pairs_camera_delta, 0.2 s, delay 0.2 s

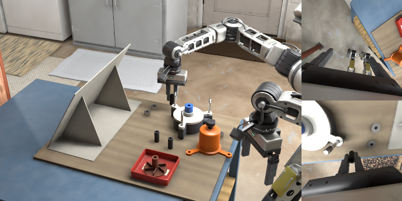R 86 -12 1717, 1 85 52, -97 -12 22, 16. L 278 170 1109, 1 85 52, -31 -50 81, 110. Base. Camera 963, -1 -85 -52

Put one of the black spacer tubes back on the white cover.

R: position x=+0 y=-77 z=-56 rotation rx=-0.1 ry=+3.8 rz=+1.8 grip=-16 | L: position x=+0 y=+0 z=+0 | base forward=+0 left=+0 turn_left=+0.0
